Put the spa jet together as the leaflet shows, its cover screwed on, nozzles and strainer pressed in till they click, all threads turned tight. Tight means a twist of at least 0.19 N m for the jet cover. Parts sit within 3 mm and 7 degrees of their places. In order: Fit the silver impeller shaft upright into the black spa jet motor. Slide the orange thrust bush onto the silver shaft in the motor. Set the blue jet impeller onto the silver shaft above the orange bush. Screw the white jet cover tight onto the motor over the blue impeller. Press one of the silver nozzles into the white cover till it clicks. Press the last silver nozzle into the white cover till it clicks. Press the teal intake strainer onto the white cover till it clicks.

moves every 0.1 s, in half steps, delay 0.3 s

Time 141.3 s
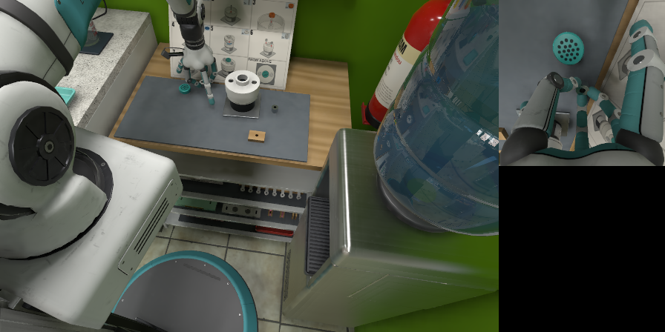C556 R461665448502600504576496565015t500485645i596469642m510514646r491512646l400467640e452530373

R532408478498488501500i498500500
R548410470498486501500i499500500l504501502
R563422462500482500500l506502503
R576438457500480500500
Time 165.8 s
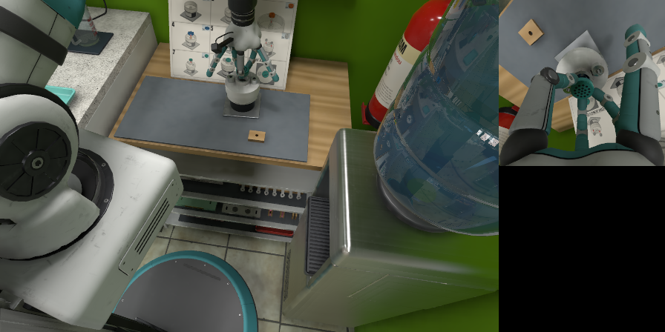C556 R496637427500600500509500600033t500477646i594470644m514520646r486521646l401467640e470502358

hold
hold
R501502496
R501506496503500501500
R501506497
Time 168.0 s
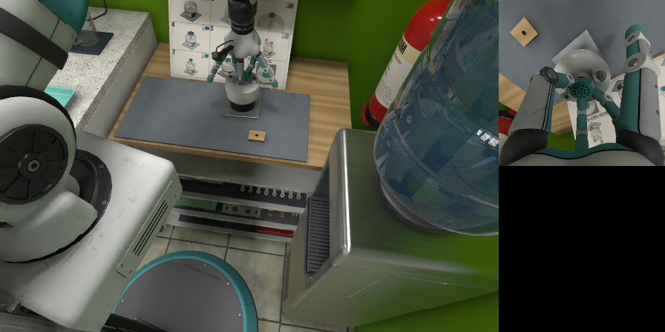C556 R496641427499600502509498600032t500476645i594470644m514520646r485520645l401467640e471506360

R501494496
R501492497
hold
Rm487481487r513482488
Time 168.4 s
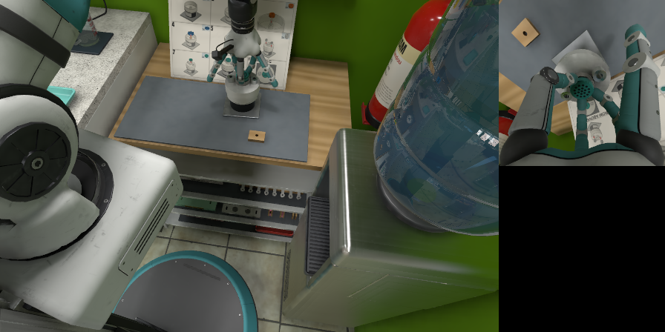C556 R496641427499600501509499600033t500476646i594470644m514520646r485520646l401467640e470505359

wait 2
Rt500513494m493490495r507490495
Rt500500499m499500500r500499500
Rt500499500m500501500r500501500
Rr500500499
Rt500500499m500500499r500500499
Rm501500499r499501499
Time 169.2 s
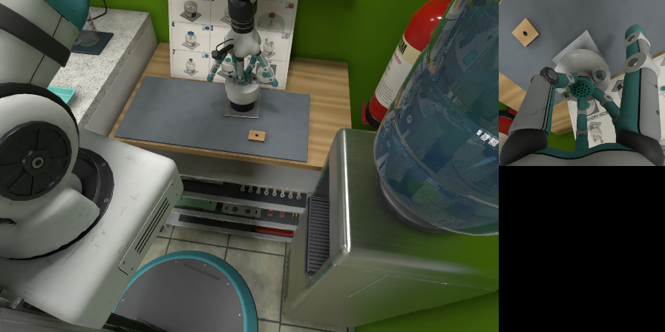C556 R496641427499600501509499600035t500475646i594470644m515521647r485521646l401467640e470505359

Rt500496500i501500499m503504500r497504500l499500499
Rt500494500i510497493m504505500r497504500l493498495
Ri511496492m503503500l490497492
Rt500498500i513496491
Ri511497492
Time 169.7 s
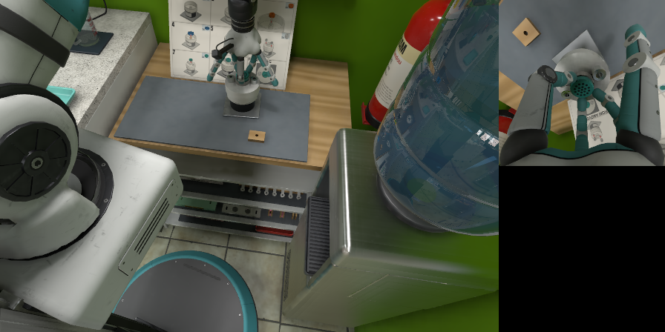C556 R496640427499600501509499600040t500473646i594470644m516523646r484523646l401467640e470504359

Ri508498493l496499497
hold
Ri502499498l496499497
Ri502499498l496499496
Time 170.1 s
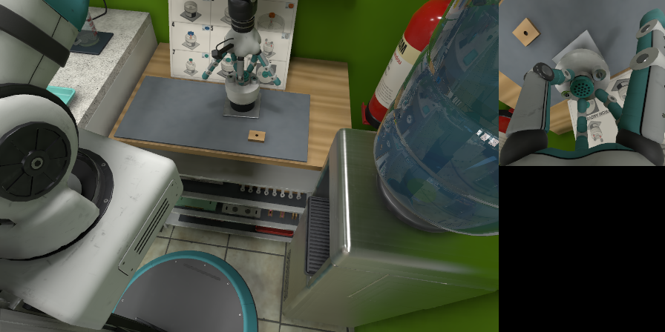C556 R496640427499600501509499600048t500468646i608465633m519526646r482526646l394465635e470505359

R501494496t500495500m503504500r497504500l497499497
R501486496t500492500i503499497m505507500r495506500l496499496
R501472497t500489500m506509500r493509500l496499496
R500456500t500489500m507509500r493509500
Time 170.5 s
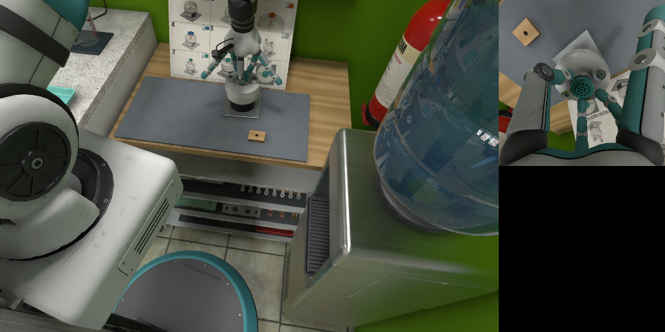C556 R496640427499600501509499600048t500468646i610464632m519526646r481526646l390464632e470504359

R499438498502500499500t500489500i503499497m507509500r493509500
R501420497506500498500t500489500m507509500r493509500l498499497
R501410496513500495500t500489500m507509500r493510500
R501408496524500491500t500489500m507510500r493510500l498499498
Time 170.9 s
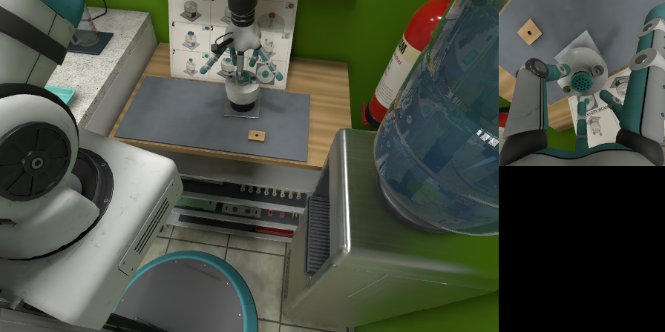C556 R496633427500600502509498600073t500455646i611464631m526536646r474536646l390464632e469498356

R500418494530500489500t500491500m506509500r494508500l498499498
R500432494531500486500
R501444496531500486500m502503500l496499496
R499454496528500490500
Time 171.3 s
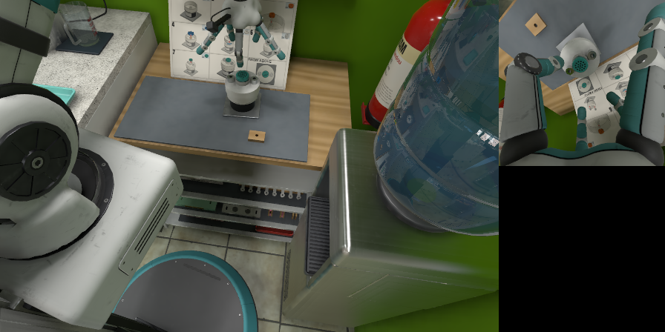C556 R496614427505599516509484598101t500441646i611464631m534547647r466547646l391465633e464483343

R501464496524500491500
R501472496521500492500
R501478496517500494500
R501484496513500495500
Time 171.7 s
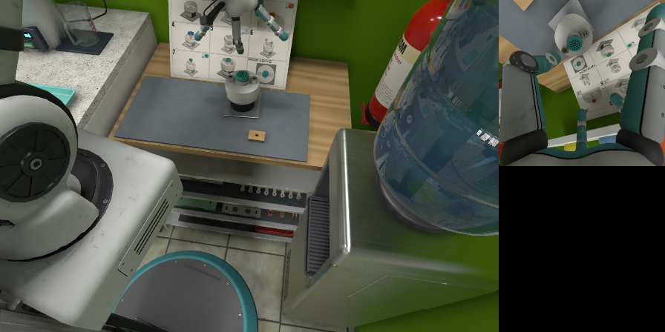C556 R496603427513593535507464593109t500437646i611464631m537551647r463550646l391465632e461475335

R501490497508500497500
R501494497
hold
hold
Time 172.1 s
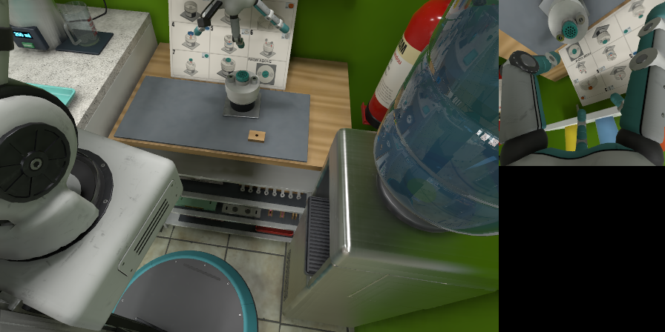C556 R496598427517587547505452587109t500437646i611464631m537551647r463550646l390465632e459472330

hold
hold
hold
hold
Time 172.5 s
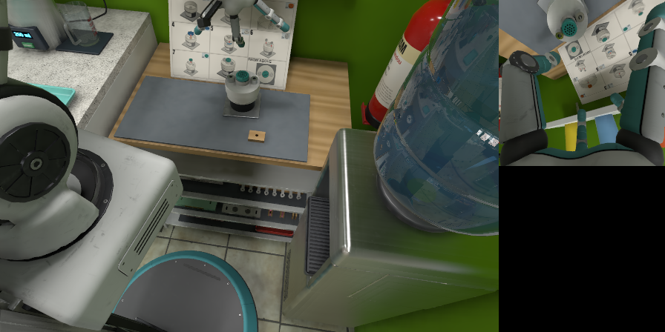C556 R496598427517586548505451587109t500437646i611464631m537551647r463550646l390465632e459472329

hold
hold
hold
hold
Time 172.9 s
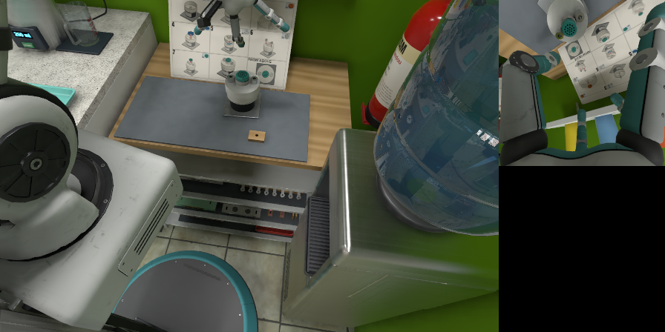C556 R496598427517586548505451587109t500437646i611464631m537551647r463550646l391465632e459472329

done
